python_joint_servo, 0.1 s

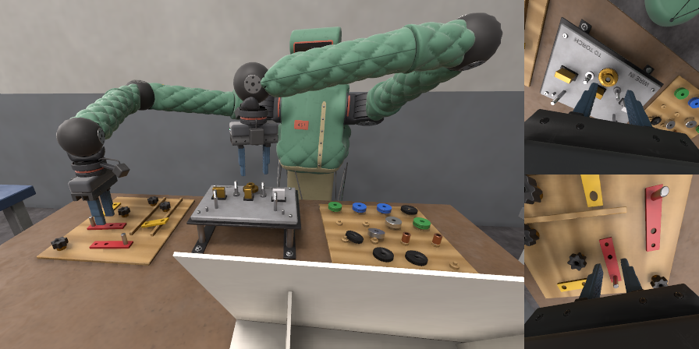R joints 108 57 -112 86 100 -83 -79, 857 -485 35, 0 0 -100, 96 27 0, 32. L joints 116 16 -106 97 -67 78 -79, 727 -117 144, 1 -1 -100, -44 90 -1, 48. Torso joints 532. Camera 1300 44 376, -90 -22 -38, -23 97 -1
right.servo_j([1.886, 0.986, -1.957, 1.502, 1.743, -1.453, -1.371])
right.gripper.move(0.032)
left.servo_j([2.023, 0.280, -1.852, 1.687, -1.163, 1.369, -1.374])
left.gripper.move(0.048)
torso.move(0.532)

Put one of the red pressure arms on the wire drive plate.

right.servo_j([1.862, 0.986, -1.958, 1.503, 1.731, -1.432, -1.368])
left.servo_j([2.045, 0.365, -1.869, 1.733, -1.157, 1.343, -1.242])
left.gripper.move(0.049)
